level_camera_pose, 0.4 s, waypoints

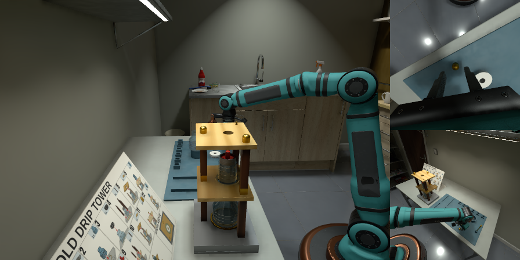R 171 496 1194, 1 100 -1, -26 -1 -97, 44. Camera 562, -1 33 94, 100 2 0
R543624548501600499474499403044

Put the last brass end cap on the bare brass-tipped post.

R543634548501600499474500403044
